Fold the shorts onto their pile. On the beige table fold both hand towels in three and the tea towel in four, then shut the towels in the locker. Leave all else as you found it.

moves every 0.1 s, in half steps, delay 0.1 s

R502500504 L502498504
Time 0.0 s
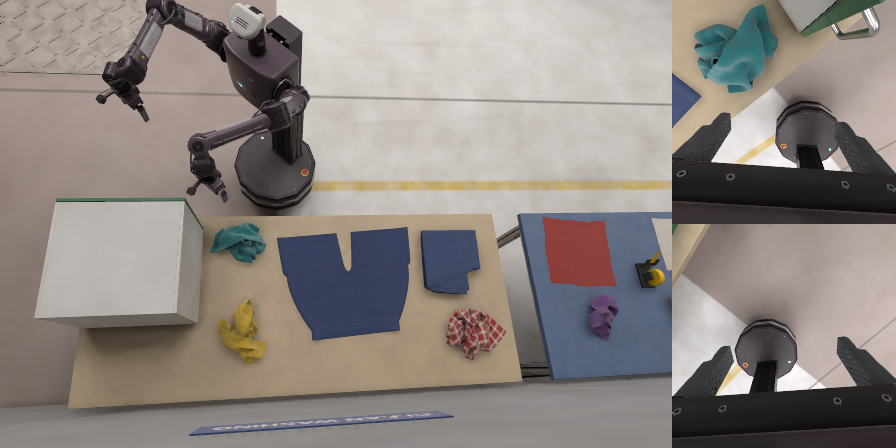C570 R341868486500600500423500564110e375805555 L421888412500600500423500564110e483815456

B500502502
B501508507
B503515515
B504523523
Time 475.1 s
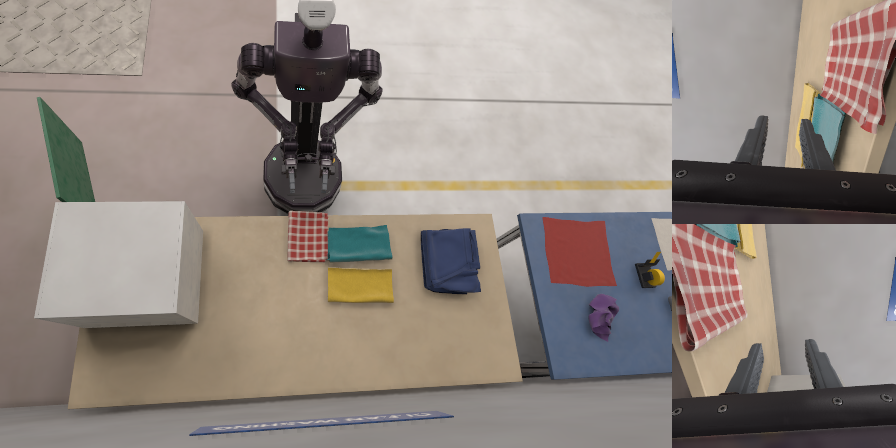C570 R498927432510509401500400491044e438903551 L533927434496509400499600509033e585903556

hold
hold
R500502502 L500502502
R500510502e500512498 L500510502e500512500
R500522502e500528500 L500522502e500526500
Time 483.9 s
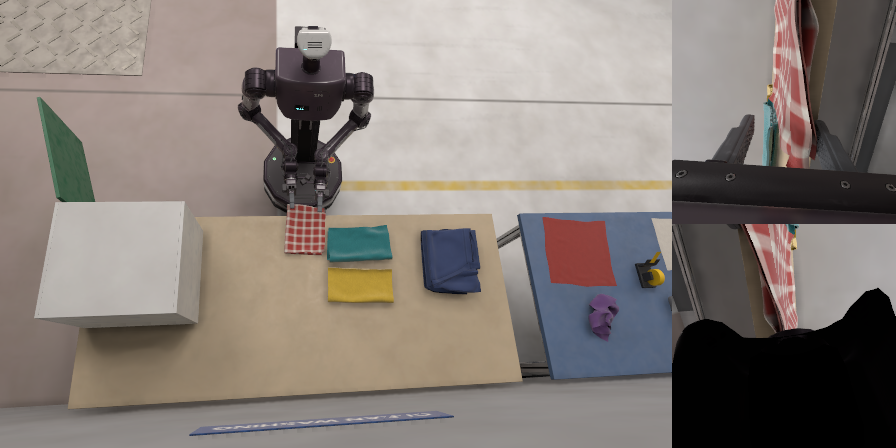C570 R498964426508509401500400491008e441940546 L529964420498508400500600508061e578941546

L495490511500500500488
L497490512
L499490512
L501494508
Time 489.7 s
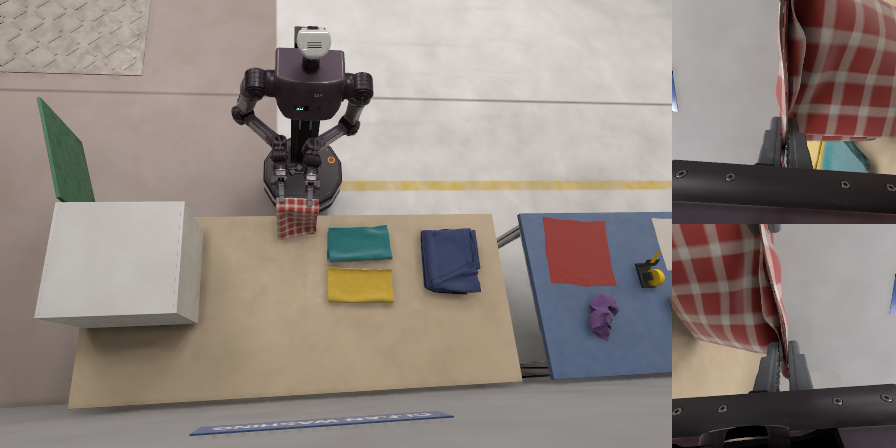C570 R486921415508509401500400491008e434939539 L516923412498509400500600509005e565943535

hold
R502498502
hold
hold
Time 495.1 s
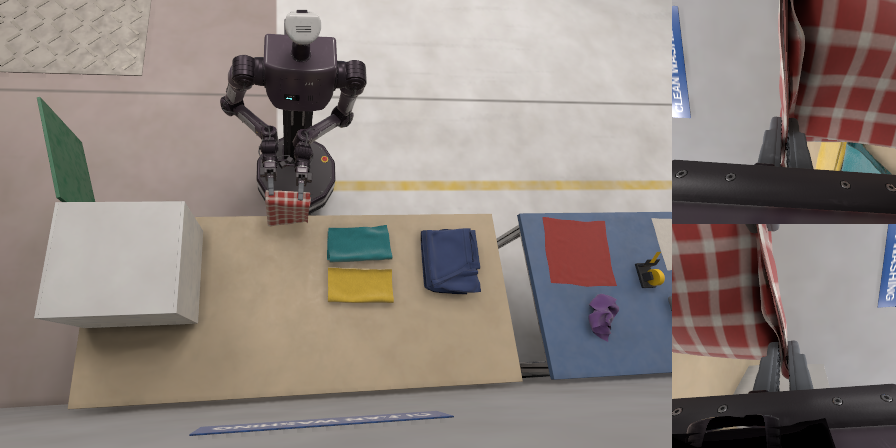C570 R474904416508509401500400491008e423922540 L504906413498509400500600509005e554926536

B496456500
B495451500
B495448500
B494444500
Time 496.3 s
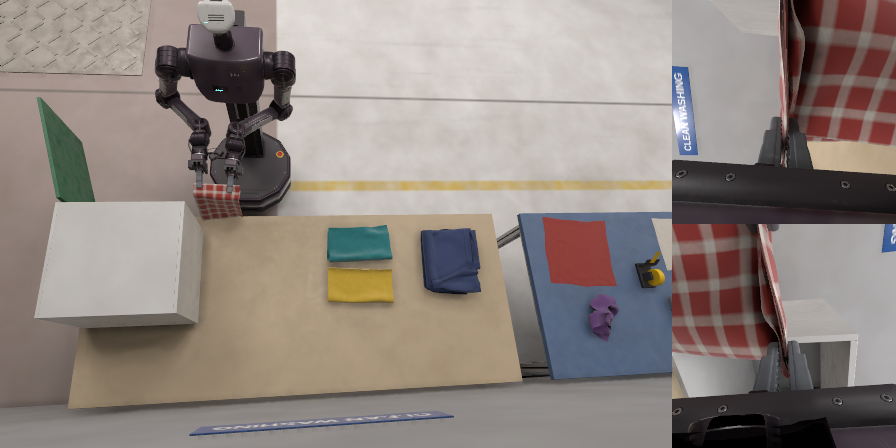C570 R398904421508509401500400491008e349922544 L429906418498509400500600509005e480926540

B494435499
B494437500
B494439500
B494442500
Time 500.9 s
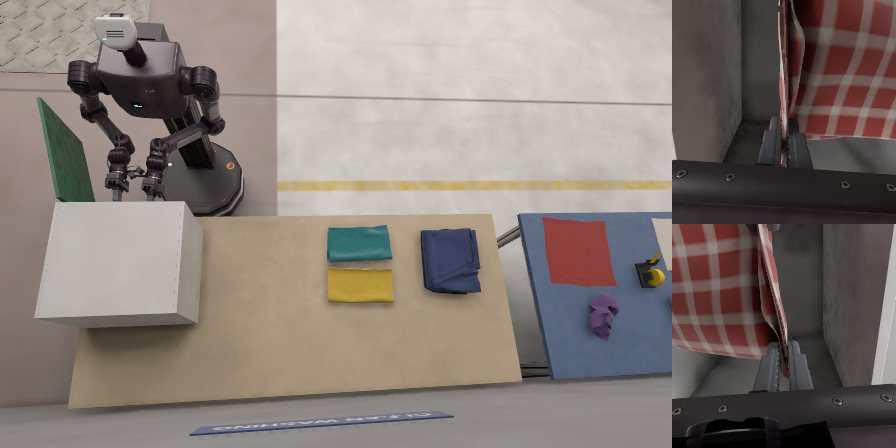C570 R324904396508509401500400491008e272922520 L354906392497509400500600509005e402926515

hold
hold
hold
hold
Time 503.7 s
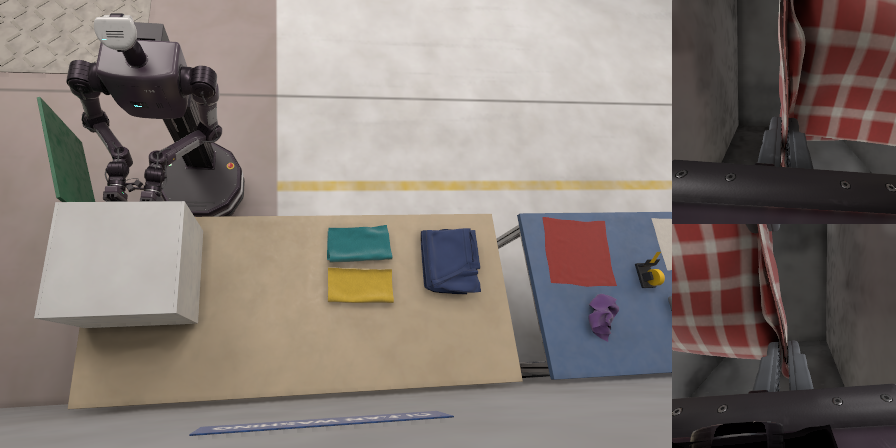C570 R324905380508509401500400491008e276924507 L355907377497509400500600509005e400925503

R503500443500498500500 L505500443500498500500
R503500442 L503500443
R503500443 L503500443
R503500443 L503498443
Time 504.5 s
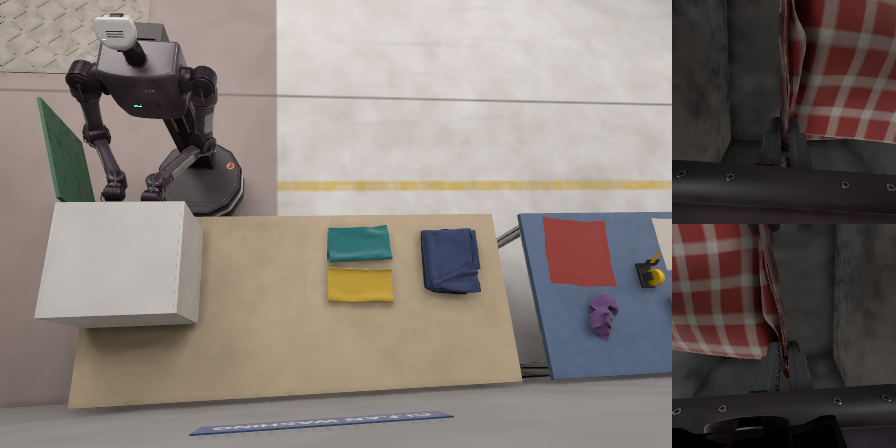C570 R325905354508509401500400491008e282921487 L355907350498509400500600509005e397919482

R503498443 L503498445
R501498444 L503498445
R501498444 L503498443
R503498443 L503498443
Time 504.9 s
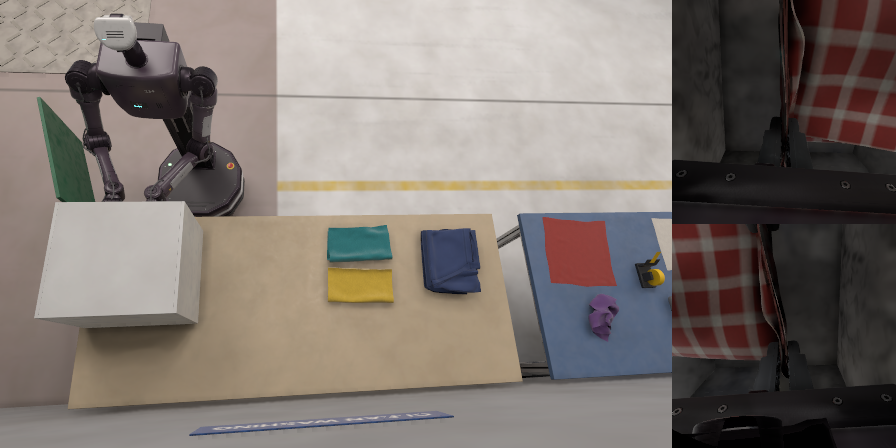C570 R326906340508509401500400491008e286918476 L356908337498509400500600509005e395913472

R503498449 L501498450
R501498472 L501498472
R499498494
hold
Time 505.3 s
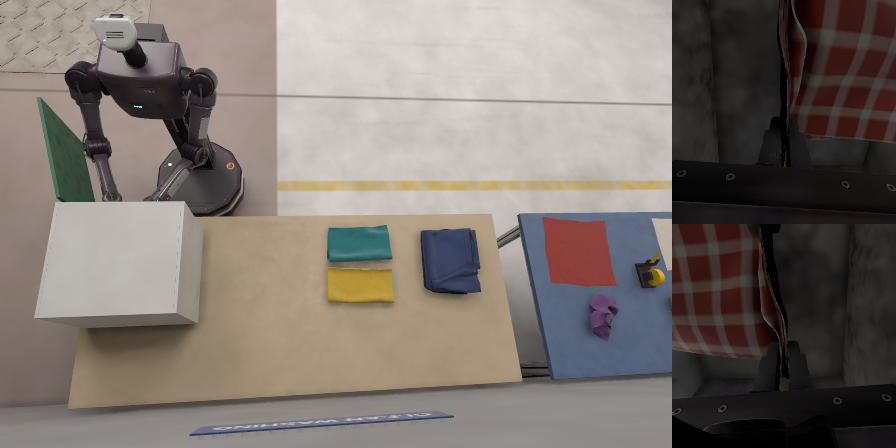C570 R326906329508509401500400491008e289913468 L356908326498509400500600509005e392905464

L503496506
hold
hold
R502498500 L502498500
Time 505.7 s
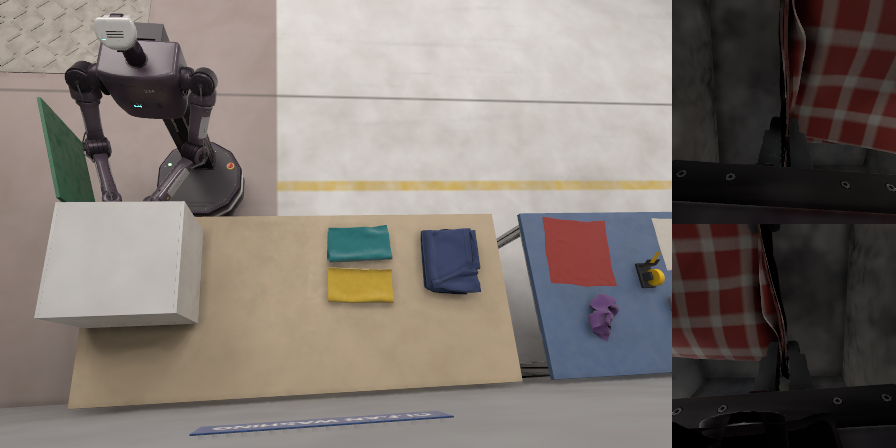C570 R326906330508509401500400491008e289913468 L356908326498509400500600509005e392905464

hold
hold
hold
hold
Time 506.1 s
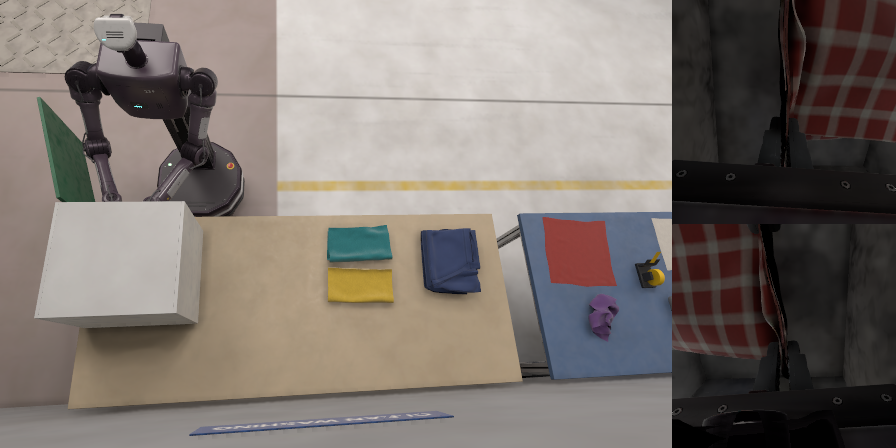C570 R326906329508509401500400491008e289913468 L356908326498509400500600509005e392905464

L502498502
hold
hold
hold
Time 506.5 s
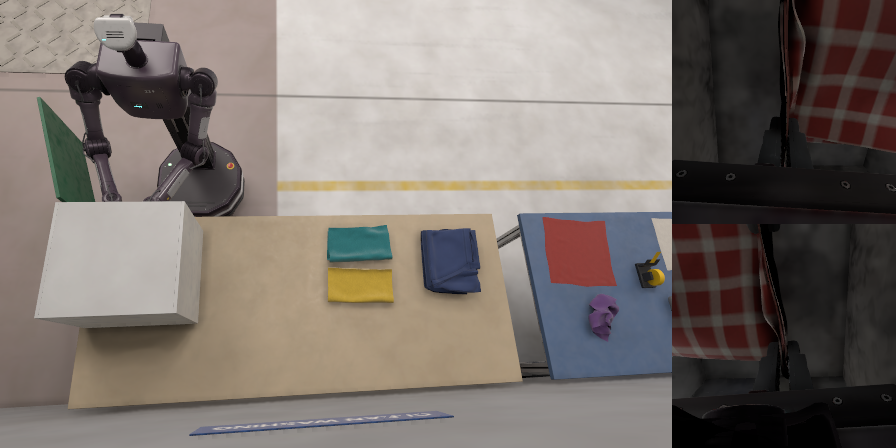C570 R326906329508509401500400491008e289913468 L357908326498509400500600509005e392905464

R502508482 L502508482
R503520464 L503520466
R502530478506500499500 L500530480506500501500
R501536508512500501500 L501536510512500501500
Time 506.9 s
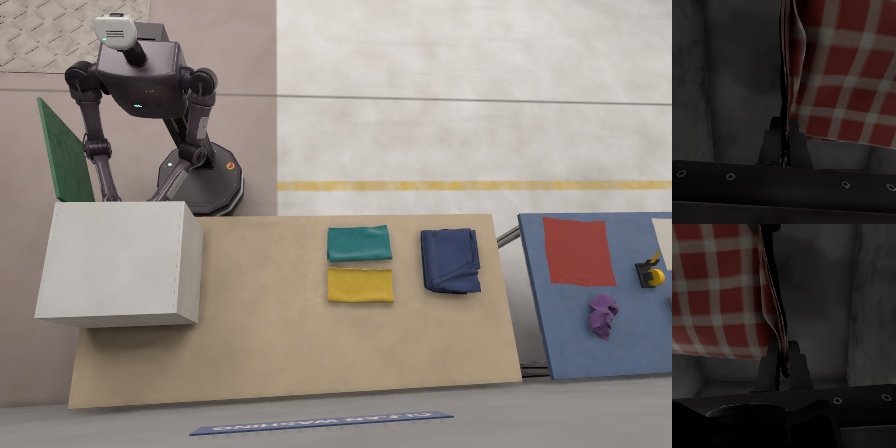C570 R326908325508509401500400491008e291910465 L357910322498508400500600508005e390901460

R499536532514500501500 L501536532514500501500
R500534542514500501500 L502534542514500501500
R500536540514500501500 L502534542514500501500
R501536536514500501500 L502536538514500501500
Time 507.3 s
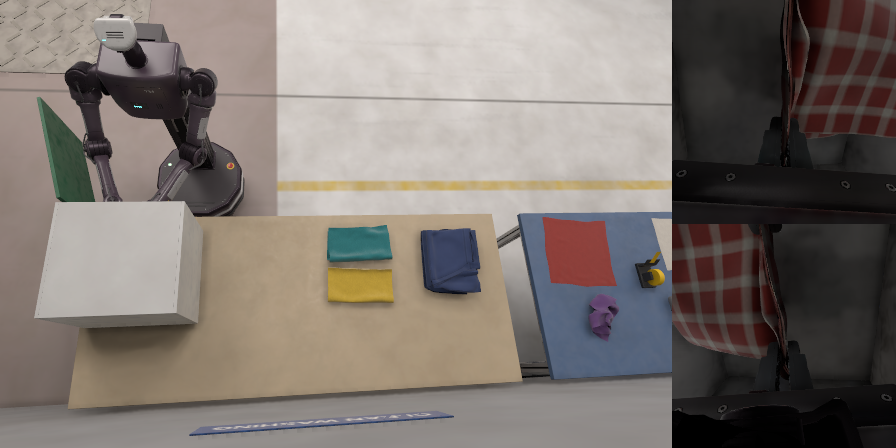C570 R326917329508519402500402481008e290913468 L356919326498519402499598519005e391905464

R499536536514500501500 L501536536514500501500
R500534540516500500500e500514524 L500532540514500499500
R500532542514500501500e502514524 L500528542514500499500
R502530542514500501500 L502528544516500500500
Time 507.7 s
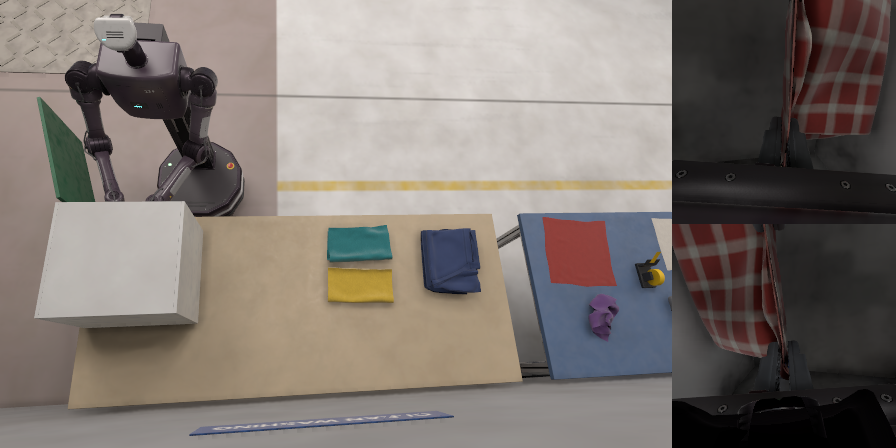C570 R326925337508530405501405470008e289917474 L356927334498529404499596529005e392910470

R500530542514500501500 L502530542516500500500
R500532542514500501500 L502532540514500501500
R500534540514500501500 L500532540514500501500
R500532538514500501500 L500532540514500501500e513510511
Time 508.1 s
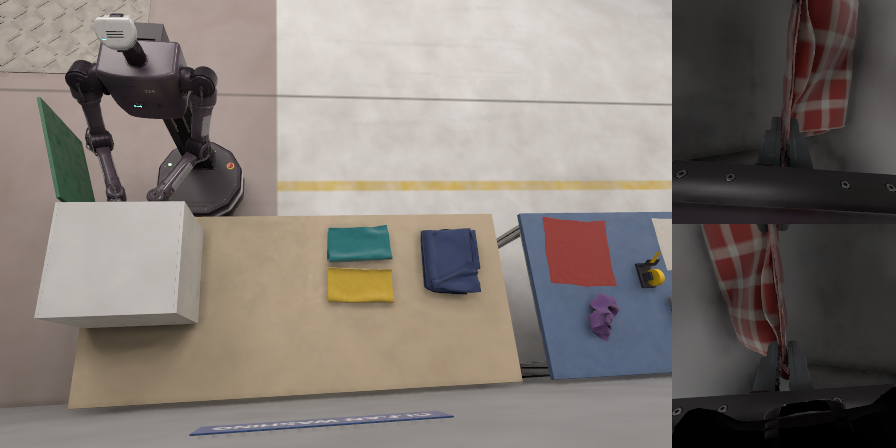C570 R325932346508540409501408460008e287919480 L356934343498540408499592540005e393914475

R500534538516500500500 L500532540516500500500e515508509
R500534538516500500500 L502534538516500500500
R500536538514500501500 L500534538516500500500
R500534538514500501500 L500534538514500501500
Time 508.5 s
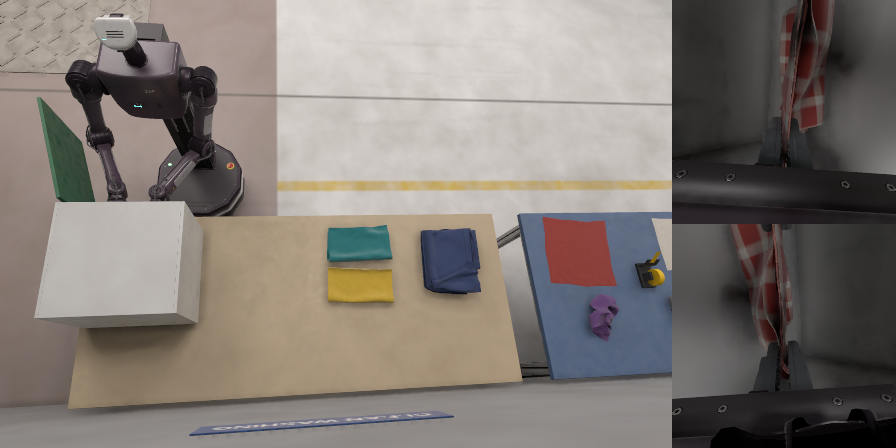C570 R325940354508550414502414450008e286921485 L356941351497550413498586550005e396917479

R500534538516500500500 L500534540514500501500
R500534540516500500500 L502532538516500500500
R502534540514500501500 L502532538516500500500
R502534540514500501500 L502530540514500501500
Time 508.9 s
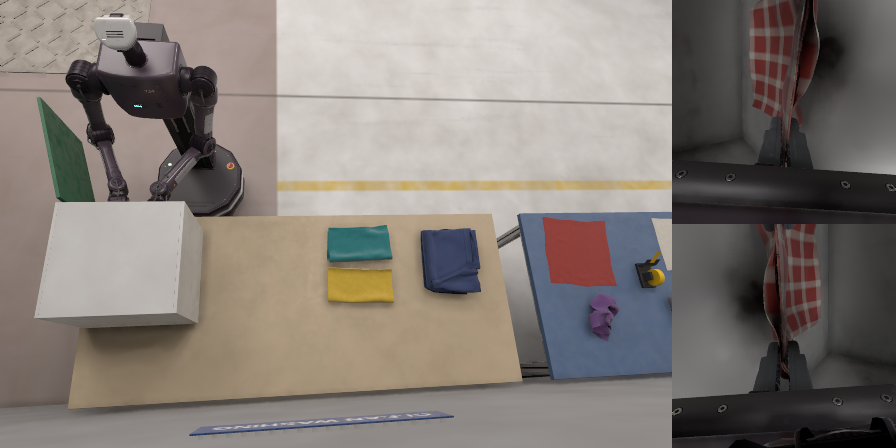C570 R325948363508560420502420440008e285923490 L355949359497560420498580560005e396919484

R500530540514500501500 L500530542514500499500
R500530542512500501500 L500528542512500499500
R500528544510500499500 L500526544510500501500
R500524542508500499500e504506526 L500522542510500501500
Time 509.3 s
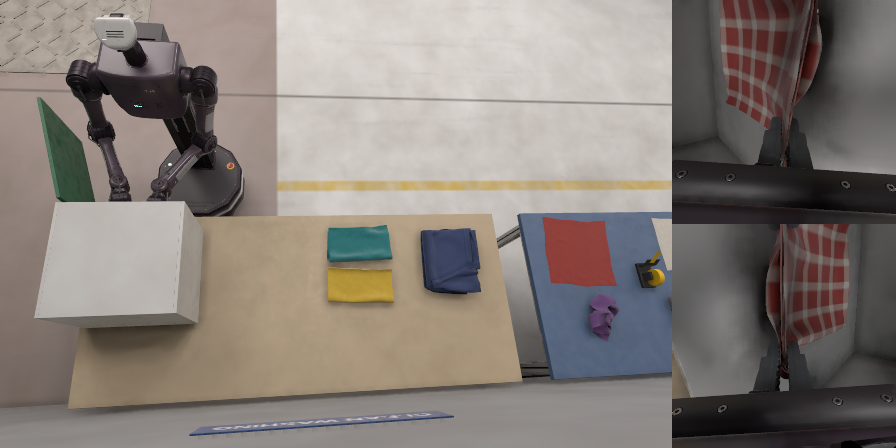C570 R325955371507568427502426432008e284924495 L355956368497567426498574567005e397921488

R498514526 L501512528
R501504510502500502500
hold
hold
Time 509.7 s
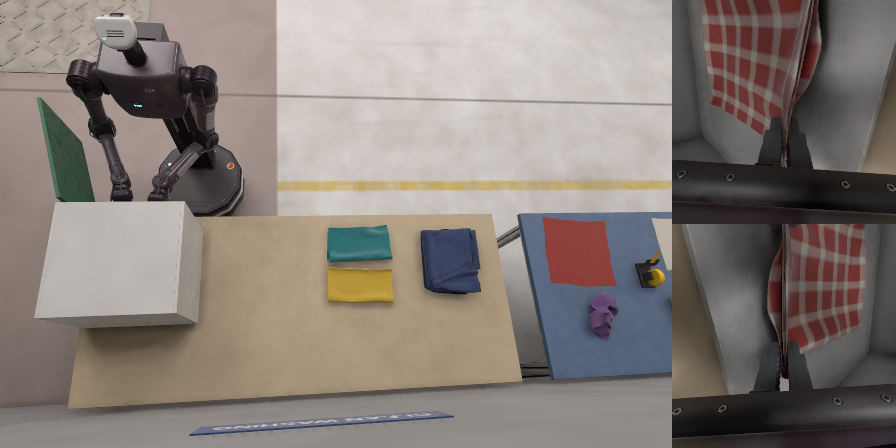C570 R324959377508570429502429430008e284925499 L355959374497570429498571570005e398922492

hold
hold
R500496504 L500496504
L500496504
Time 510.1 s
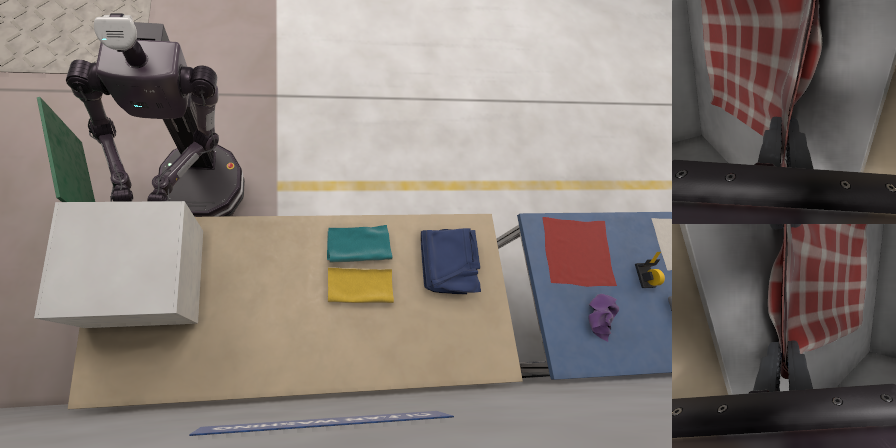C570 R324959377507571430503429429008e284925499 L355959374497570429498571570005e398922491

hold
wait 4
L500496500500500500510
R502496500500500500507
R502494500 L500494498
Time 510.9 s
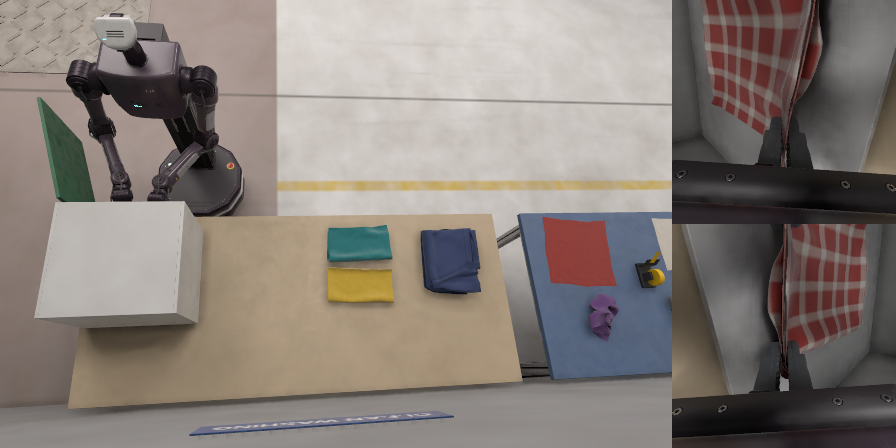C570 R324959377507571430503429429008e284925499 L355959374497570429498571570005e398922491

R500494500500500500514 L502494498500500500514
R500494498 L502494498
L500496500
L500496500
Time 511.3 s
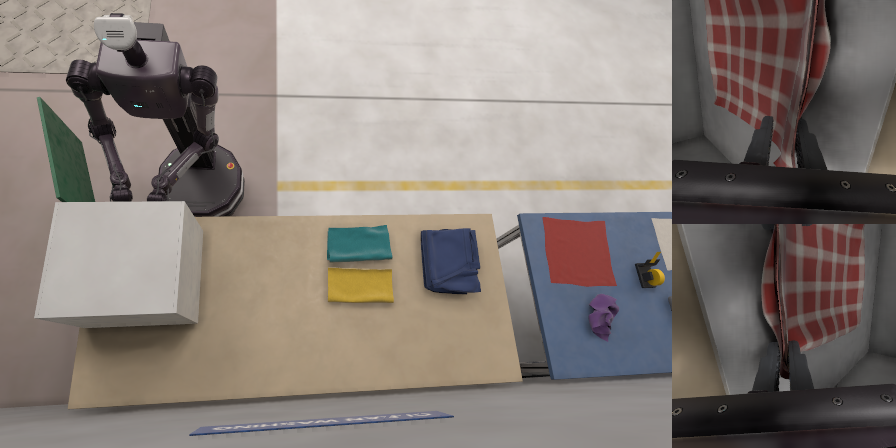C570 R324958376507571430503429429016e284925498 L355958373497570429498571570022e398922491

R502498502
hold
hold
hold
R501492510 L501490514
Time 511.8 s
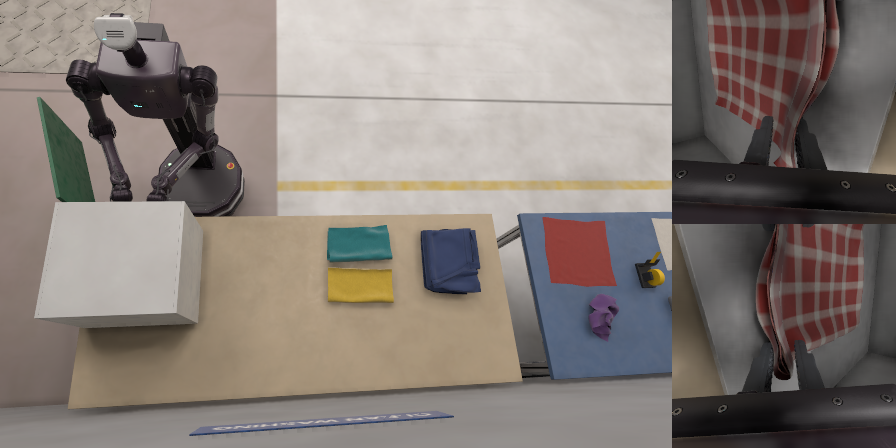C570 R324958376507571430503429429022e285925498 L355958372497570429498571570022e398922490

R500486518 L502482526
R498484522 L503480530
R498484522 L503478528
R498482520 L502480526
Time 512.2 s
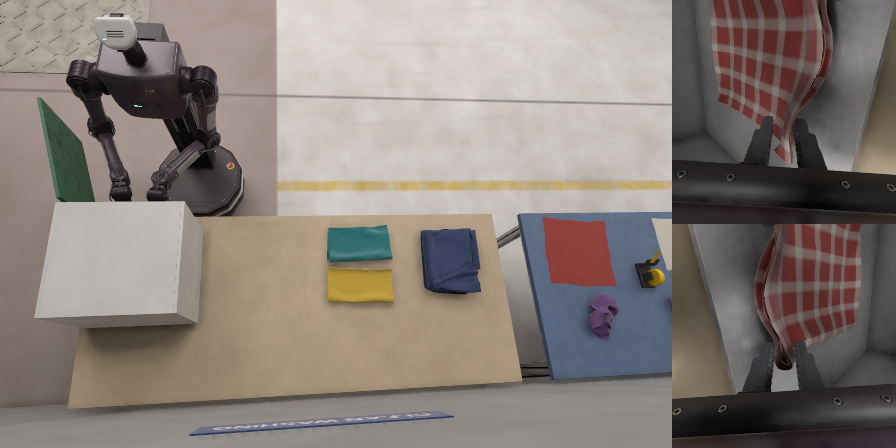C570 R324955380507571430503429429022e283925500 L355954377497570429498571570022e400923493

R500482520 L502480524e503504510
R500480520 L502478524
R498478520 L500476524
R498476522 L502478524
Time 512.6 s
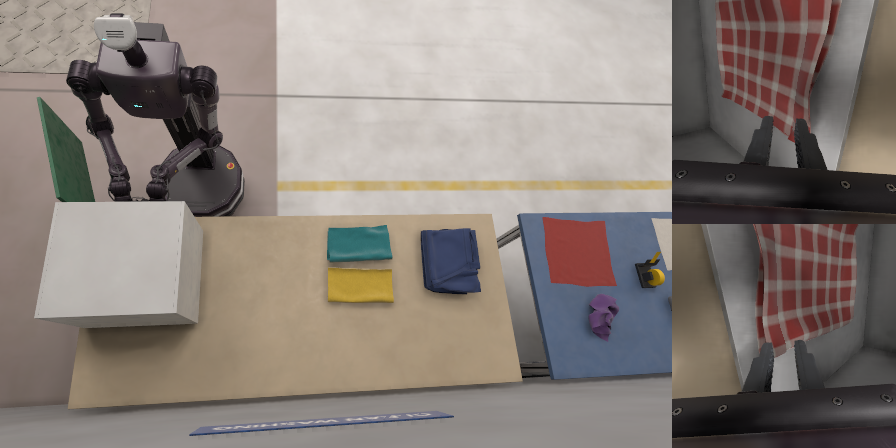C570 R324951384507571430503429429022e281925503 L355950382497570429498571570022e402924495

R500476522 L504478524
R500474520 L502478524
R500472520 L502476522
R498470520 L502474520
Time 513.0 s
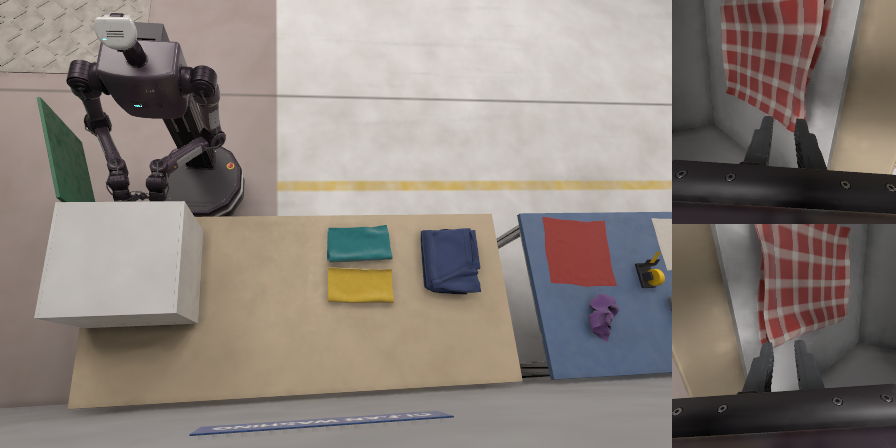C570 R323946388507571430503429429022e278925505 L355945387497570429498571570022e405924496

R500472520 L502476520
R499482514 L501486514
R501492506
hold
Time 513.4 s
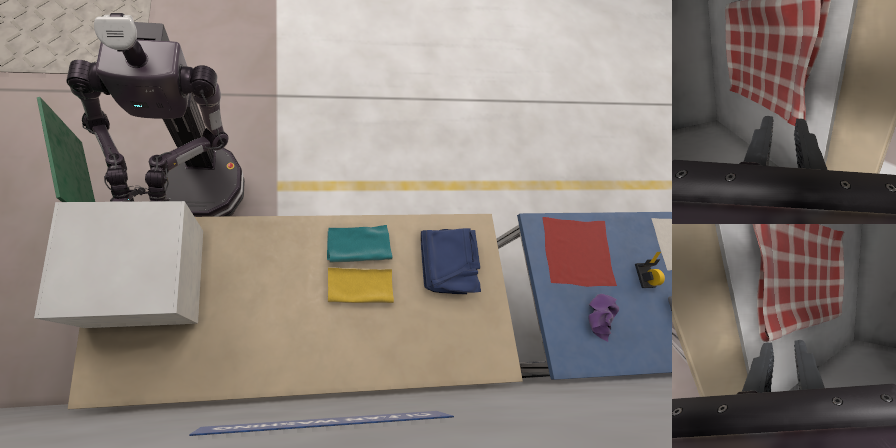C570 R323941391507571430503429429022e276924506 L355941391497570429498571570022e408924495

hold
hold
hold
R494492519504500500511 L508492521504500500511
R487488535508500499522 L514486541510500501522
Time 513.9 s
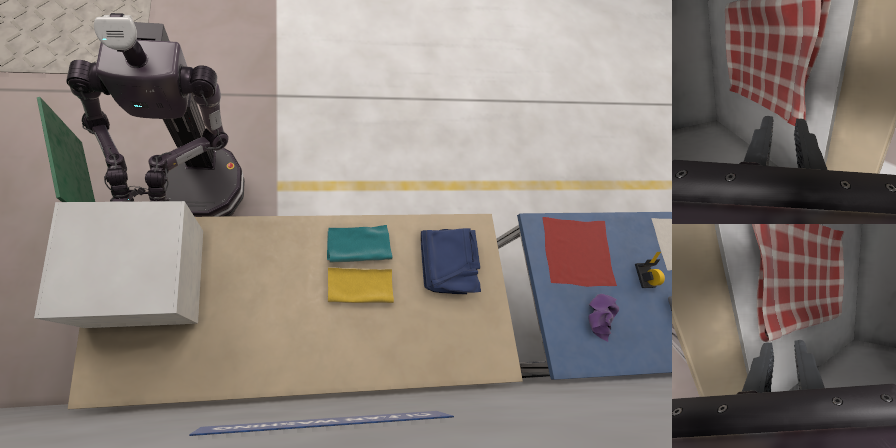C570 R323941391507571430503429429022e276924506 L355941390497570429498571570022e408924494

R486486544510500499500 L515484549510500501500
R486486544510500501533 L513486549510500501533
R486486544512500501500 L515486549512500499500
R485486538510500501500 L512488545512500499500
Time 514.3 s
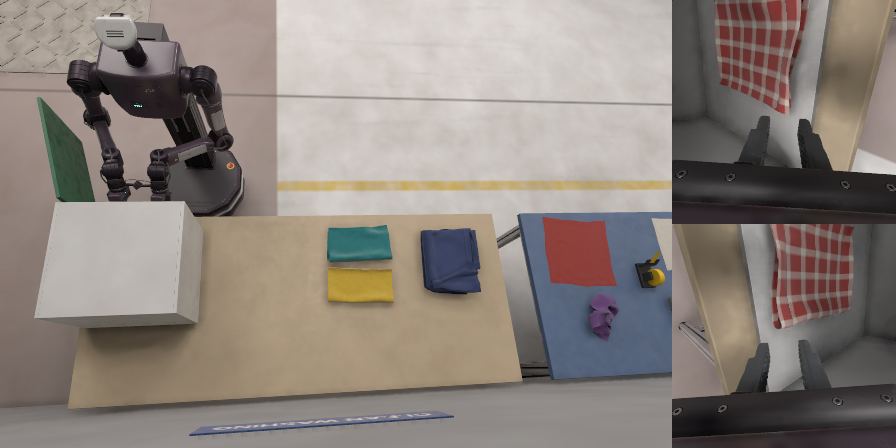C570 R320939399508575435503434425037e276924512 L358939400496575434497566575036e415923492

R492492523506500501500 L509492527
hold
hold
R500498502
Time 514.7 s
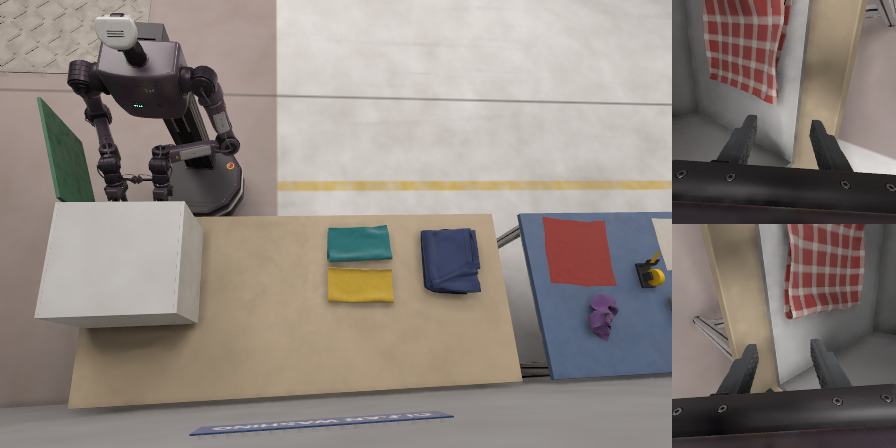C570 R317937404507579439503438421055e277924515 L360937406497578438497562578055e423919485

hold
hold
B500501500
B500504500
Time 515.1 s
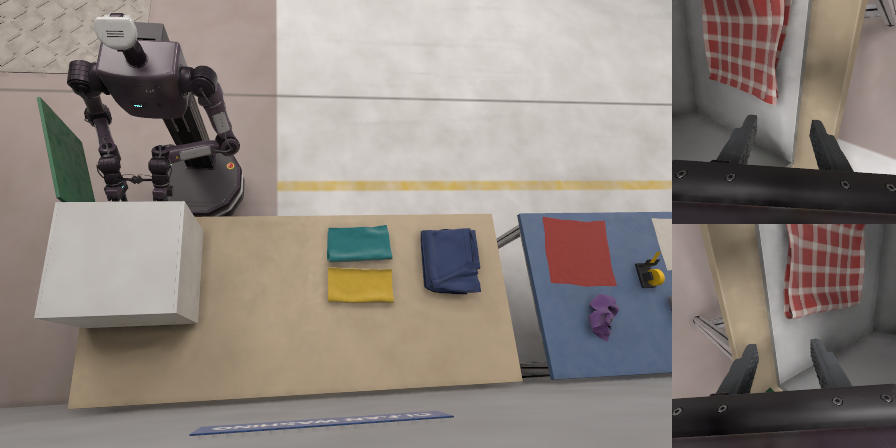C570 R317937404507579439503438421055e277924515 L360937406497579438497562579055e423919485

B500509500
B500514500
R506498503500500500500 L506498503 B500519500
B500524500
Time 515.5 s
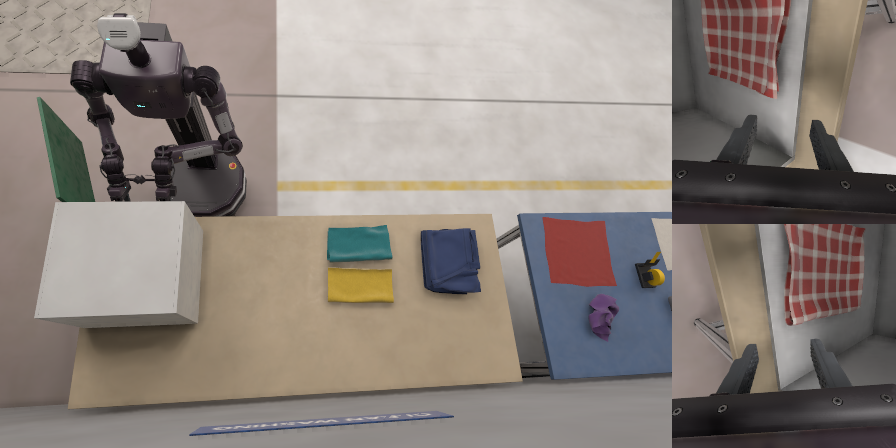C570 R322937404507579439503438421055e280924515 L364937406497579438498562579055e426919485

B500528500
B500532500
B500536500
B500541500
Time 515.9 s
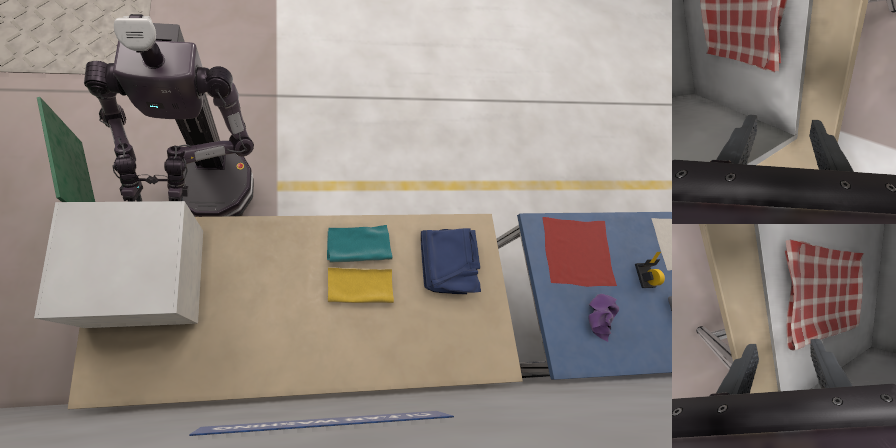C570 R335937405507579439503438421055e293924516 L377937406497579438498562579055e438919485

B500545500
B500548499
R502498502 B500552499
B500555500
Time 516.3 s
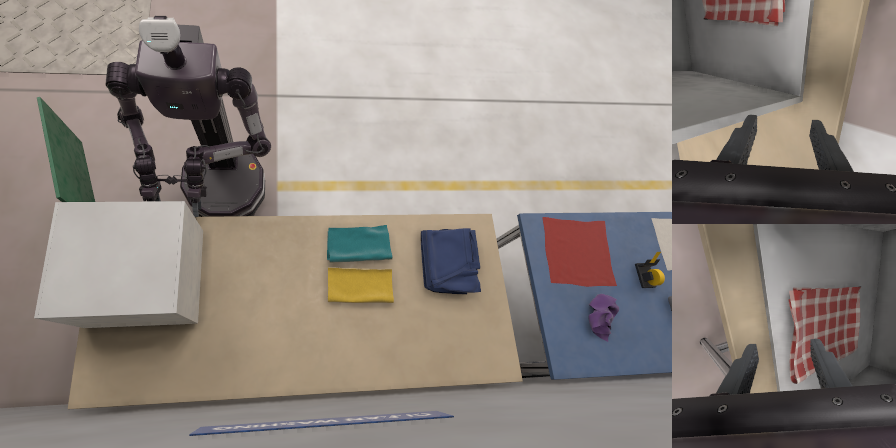C570 R355937406507579439503438421055e312924516 L397937407497579438498562579055e458919486

B500558500
B500561500
B500563500
B500565500
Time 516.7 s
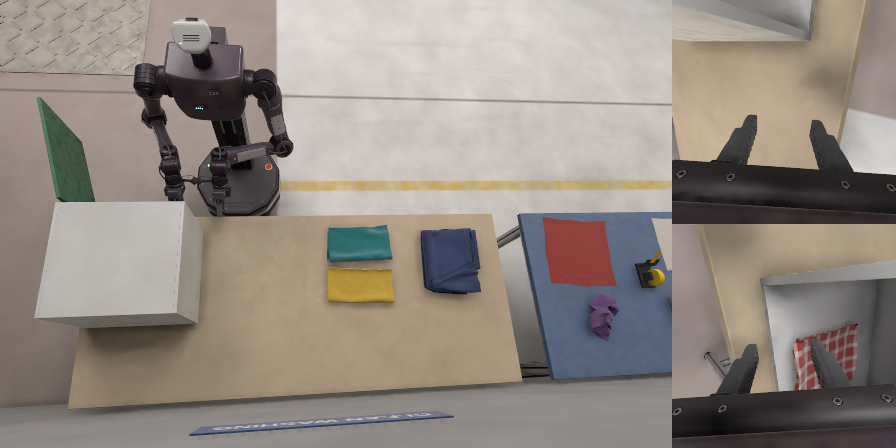C570 R381937406507579439503439421055e338924517 L423937407497579438498562579055e483918486

B500567499
B500569499
B499570500
B499571500
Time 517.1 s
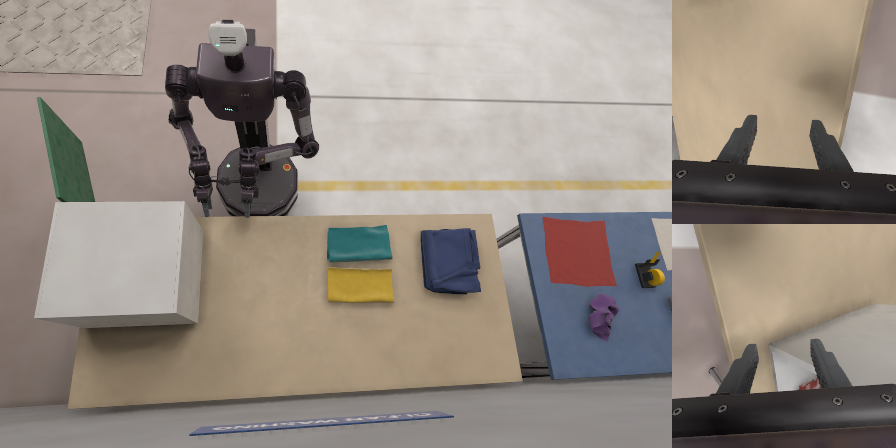C570 R410937407507579439502438421055e367924518 L453937408497579438498562579055e512918487

B500571500
B500572500
B500573500
B500572499
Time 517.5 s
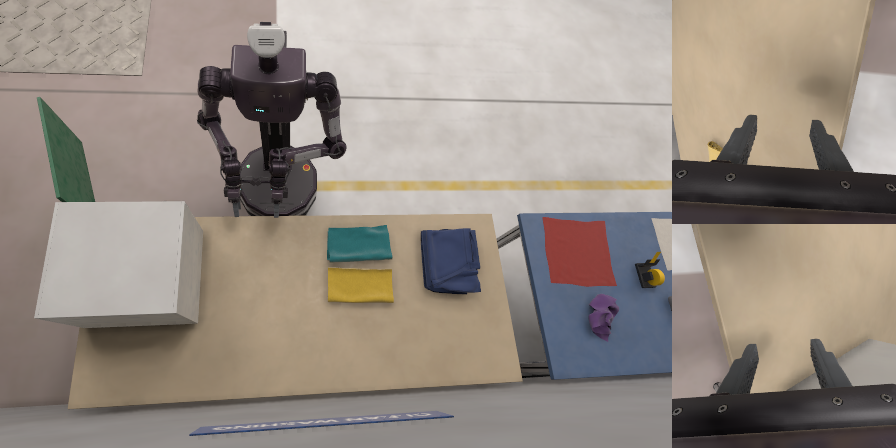C570 R442937408507579439502439421055e398924519 L484937409497579438498562579055e544918488

B500571499
B500570500
B500569500
B500568500
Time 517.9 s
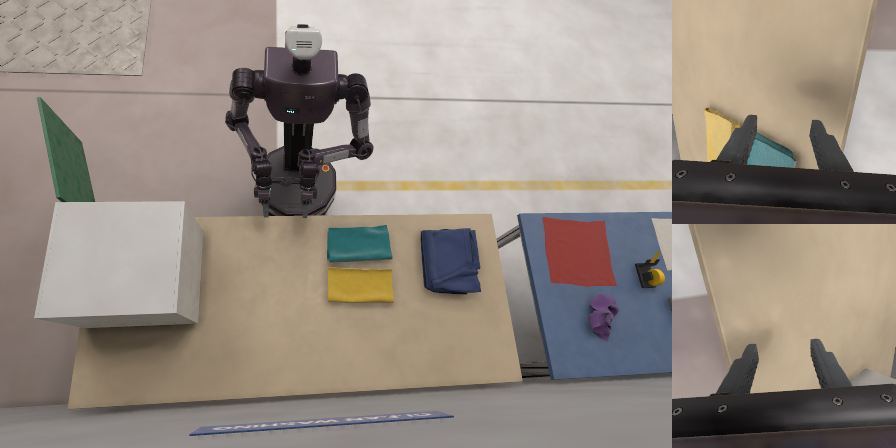C570 R473937409507579439502438421055e430924520 L516937410496579438498562579055e575919489

B500566500
B500564499
B500561499
B500559500
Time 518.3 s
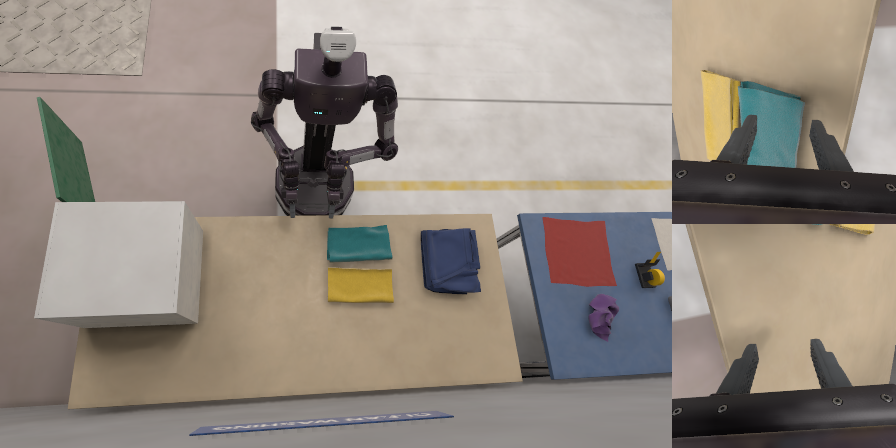C570 R502937410507579439502439421055e459924521 L544937411496579438498562579055e604919489

B500556500
B500553500
B500549500
B500545500
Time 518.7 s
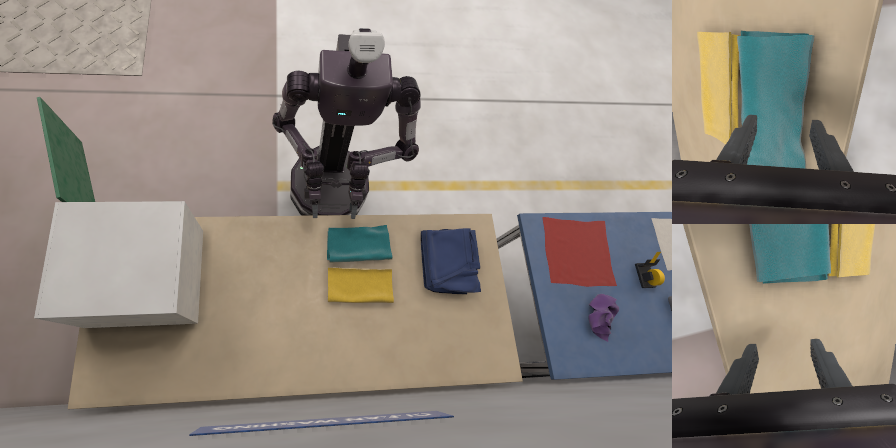C570 R526937410507579439502438421055e484924521 L569937411496579438498562579055e629919490

B500541500
B500537500
B500533499
B500529499
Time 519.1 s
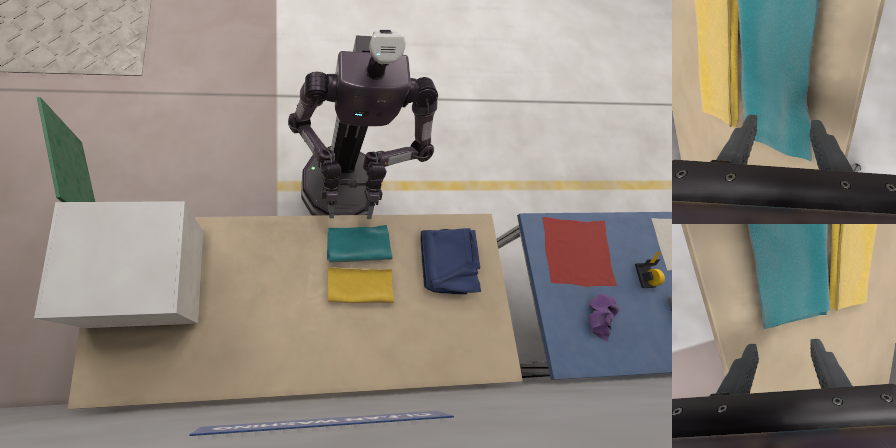C570 R544937411507579439502438421055e502924522 L586937412496579438498562579055e648919490

B500525500
B500520500
B500515500
B500511500
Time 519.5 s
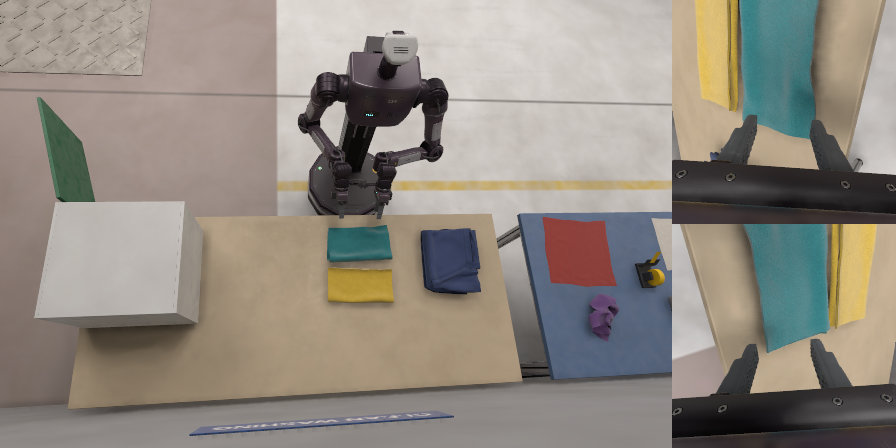C570 R554937411507579439502438421055e514924522 L596937412496579438498562579055e659919490

B500506500
hold
hold
R493514489508500499496 L493512493508500499496
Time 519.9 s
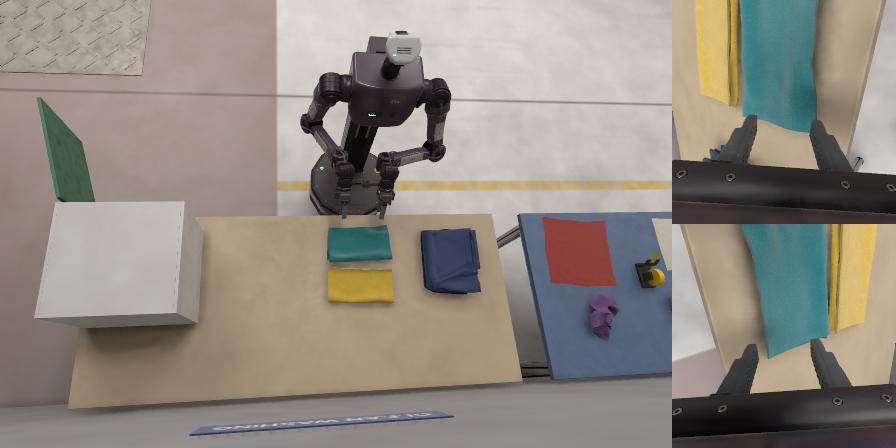C570 R556937411507579439502438421055e517924522 L598937412496579438498562579055e662919491

R492528475518500500492 L492528481518500500493
R495534470520500500500 L494536478522498500500
R496536474520500500488 L496536482520498500500
R496536478520500500500 L495536484520500500500
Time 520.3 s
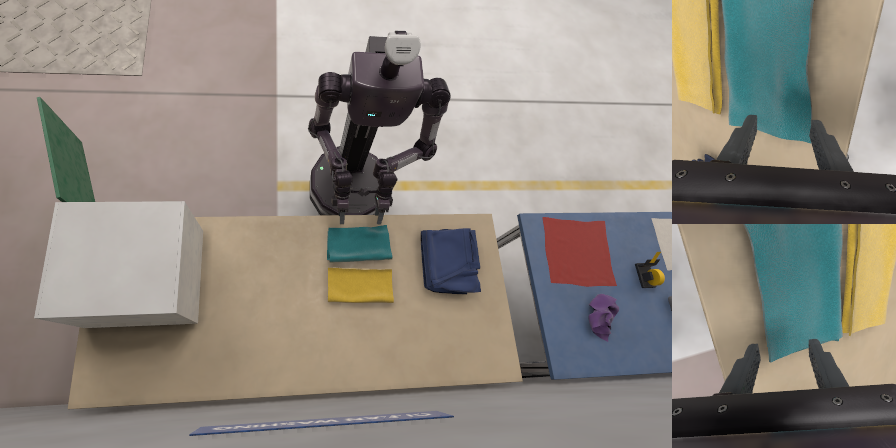C570 R554943406507586449502449414044e527926517 L597943408497586449498551586053e653921493

R496536482520498500497 L495538490520500500494
R499538486520498500500 L497536490520500500500
R501540488520500500500 L499538492520500502500
R501540490518500502500 L501540494520500502500
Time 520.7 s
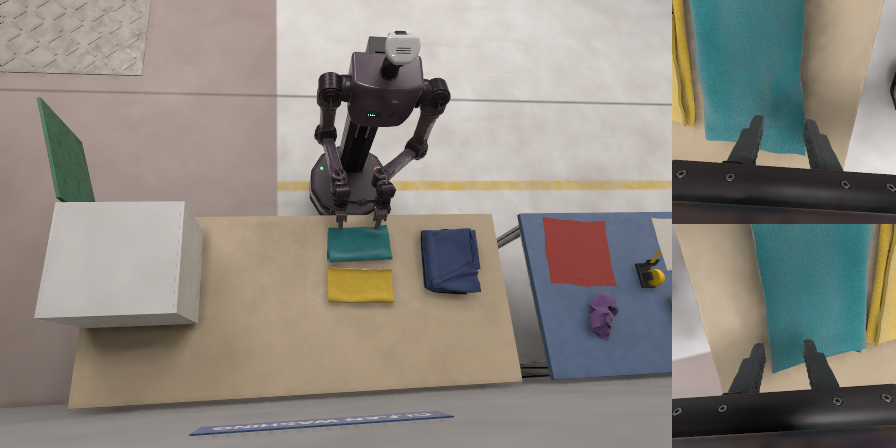C570 R554952401507593463503463407040e535926509 L596952405496593463498537593042e642922494

R499538492516500502500 L502538496518500500500
R500524496 L500522498512500499500
R502506500502500500500
hold
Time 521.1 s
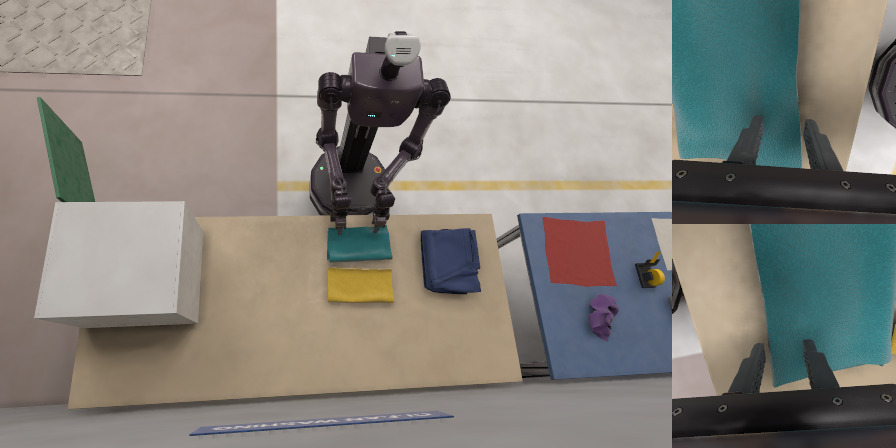C570 R554959399506596472503472404040e536925503 L596959403496597475497525597042e635921493

R500496504
hold
hold
R500500500 L502500502
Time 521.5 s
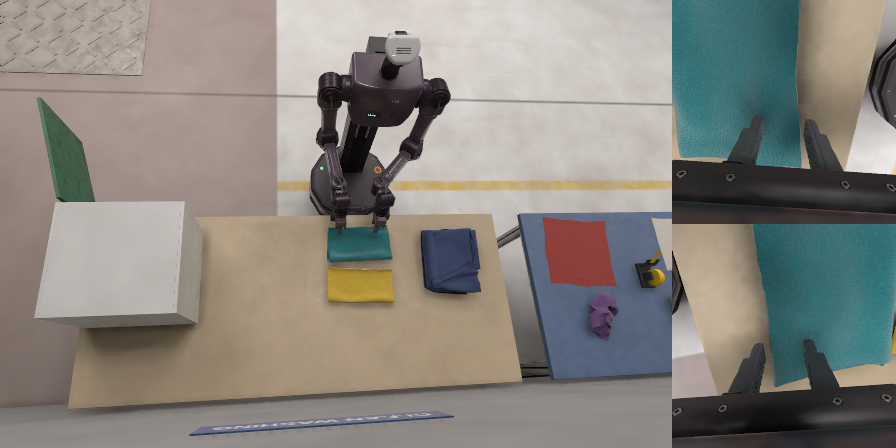C570 R554959400506596472503472404040e537925503 L596959404496597474497526597042e635921493

L502500502
hold
R502498502
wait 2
R506504501 L506504501
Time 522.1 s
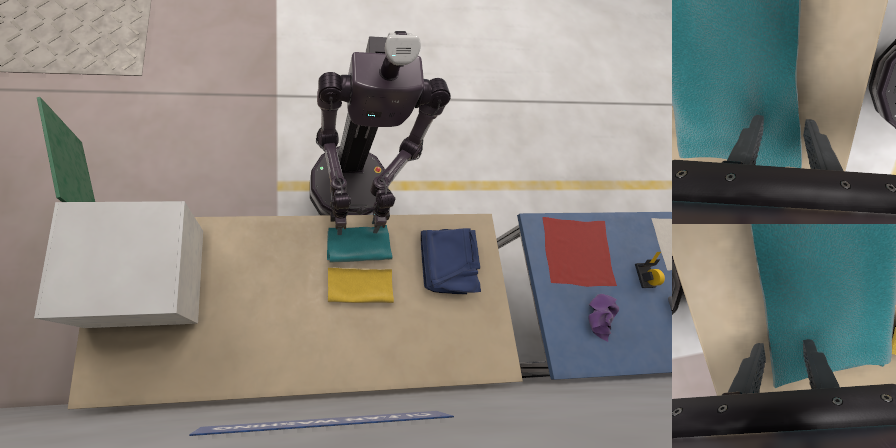C570 R554959399506596472503472404040e537925503 L596959404496597474497526597042e635921493

R510510503 L510510499
R506506503498500500500
L502500502e503502506
Le509504507
